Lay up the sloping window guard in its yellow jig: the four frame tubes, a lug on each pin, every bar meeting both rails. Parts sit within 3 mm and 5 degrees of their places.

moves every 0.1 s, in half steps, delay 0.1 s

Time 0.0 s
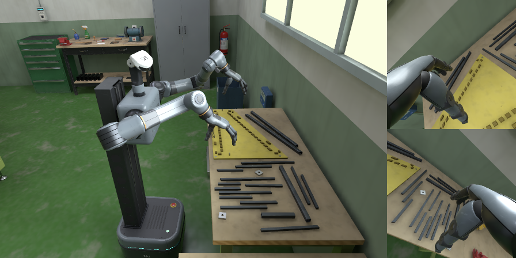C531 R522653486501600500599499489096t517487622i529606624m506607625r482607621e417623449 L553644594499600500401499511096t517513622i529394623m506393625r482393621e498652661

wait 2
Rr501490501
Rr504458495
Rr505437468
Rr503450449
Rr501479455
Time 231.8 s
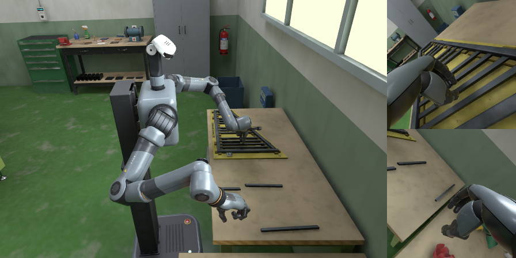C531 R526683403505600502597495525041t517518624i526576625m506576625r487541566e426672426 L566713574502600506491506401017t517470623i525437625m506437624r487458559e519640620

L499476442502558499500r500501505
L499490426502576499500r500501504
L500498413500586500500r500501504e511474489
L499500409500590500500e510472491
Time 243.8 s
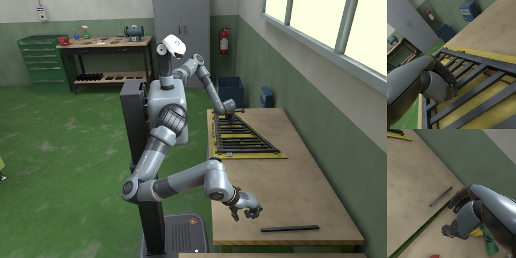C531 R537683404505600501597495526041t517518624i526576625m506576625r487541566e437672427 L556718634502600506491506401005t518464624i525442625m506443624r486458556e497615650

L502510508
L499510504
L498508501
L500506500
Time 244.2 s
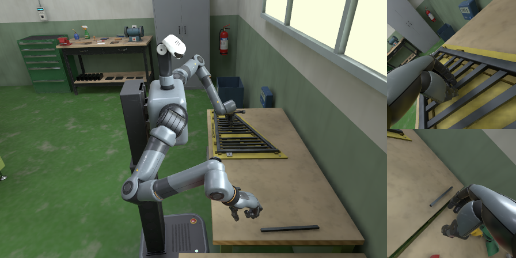C531 R537683404505600501597495526041t517518624i526576625m506576625r487541566e437672427 L556720635501600506491506401005t518464624i525442625m506443624r486458556e498616650

hold
L500500500
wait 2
L500500500t502481493i499511496m500509496
L500502500t499500500i500501500m500501500
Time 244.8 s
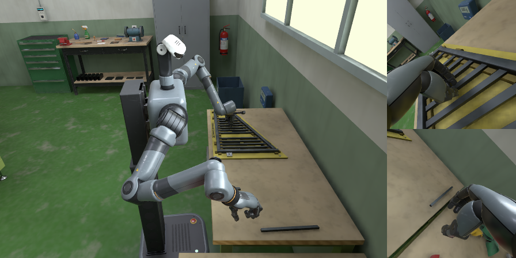C531 R537683404505600501597495526041t517518624i526576625m506576625r487541566e437672427 L556721635501600506491506401005t518464624i525442625m506443624r486458556e499616650

L500500500t500501500i500499500m500499500
L500496500t500501500i500498500m500498500
L500482500t500501499i500498499m500498499
L499466498t500502500i500498500m500498500
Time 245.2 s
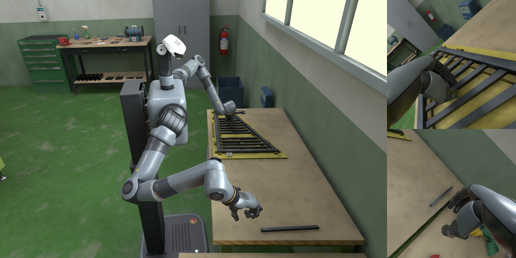C531 R537683404505600501597495526041t517518624i526576625m506576625r487541566e437672427 L556720636501600506491506401011t517467624i525439625m506440625r486458556e498616650

L499454488501506502500t500505500i500496500m500496500r500501504e488474501
L500448475501514502500t500504500m500496500r500502506
L502460446500530500500r500502507
L505478418500546500500r500501506
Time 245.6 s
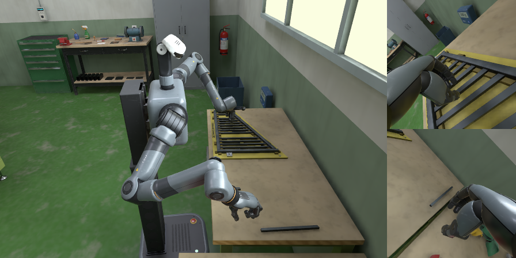C531 R537683404505600501596495526041t517518624i526576625m506576625r487541566e437672427 L556710632501600506483506402018t517471624i525436625m506436624r487459561e495611650

L505492393500560500500r500500504
L505498377500570500500e530510488
L501500371500572500500t499500500r500500501e537510484
L497500371500572500500r500500501e541510481
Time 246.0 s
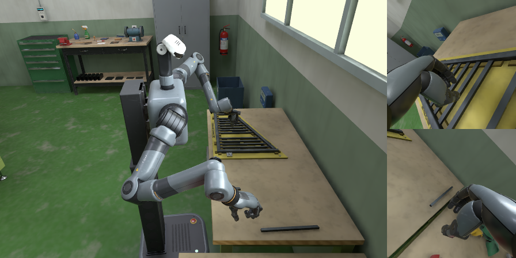C531 R537683404505600501597495526041t517518624i526576625m506576625r487541566e437672427 L557708608504600505441507420019t517471624i525435625m506436624r487460566e501613648

L493502372500574500500e542510479
L491502372498574501500e543510474
L489500373498572501500e545506474
L485500372498574501500e547504467
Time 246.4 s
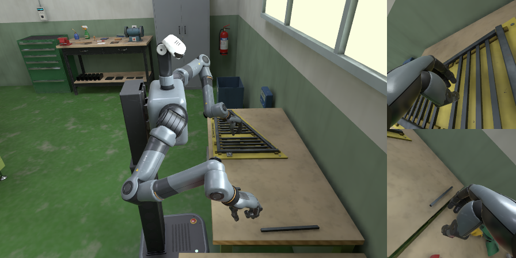C531 R537683404505600501597495526041t517518624i526576625m506576625r487541566e437672427 L556709583505600503410506456019t516471624i525435625m506436624r487460567e508614644

L483500374498574501500e545506465
L481500375498574501500e544506464
L477500374498574501500e549504450
L475500374498574501500e550498446
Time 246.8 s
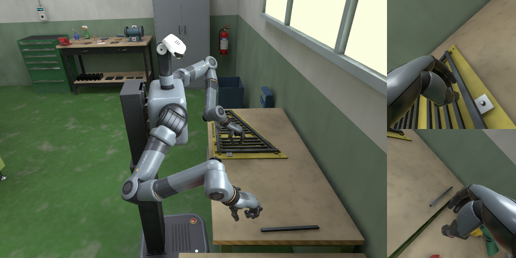C531 R537683404505600501597495526041t517518624i526576625m506576625r487541566e437672427 L552709552506600499402506517019t516471624i525435625m506436624r487460567e522616633

L474500377498574501500e548496440
L469500376498574501500e549492433
L467498376498574501500e547488419
L465500377498574501500e544490414
